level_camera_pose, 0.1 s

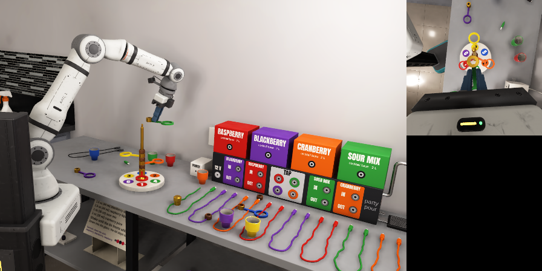R -195 338 1522, -35 93 12, 33 0 95, 9. Base. Camera 1518, 1 26 97, 100 -5 0
R451585630465593512533500595009 B500500500

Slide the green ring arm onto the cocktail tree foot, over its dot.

R450584631465593513535500594000
